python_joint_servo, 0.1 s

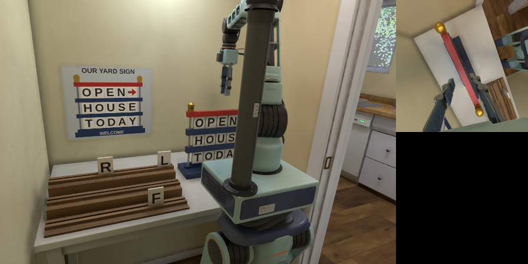R joints 17 15 4 87 -1 78 -95, 487 -116 408, -1 0 -100, -99 15 1, 44. Torso joints 434. Base. Camera -571 482 572, 87 -39 -30, -39 -92 6
arm.servo_j([0.303, 0.256, 0.067, 1.526, -0.018, 1.368, -1.658])
arm.gripper.move(0.044)
torso.move(0.434)
base.move(0.000, 0.000, 0.000)

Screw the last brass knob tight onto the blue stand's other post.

arm.servo_j([0.379, 0.275, 0.101, 1.500, -0.033, 1.375, -2.091])
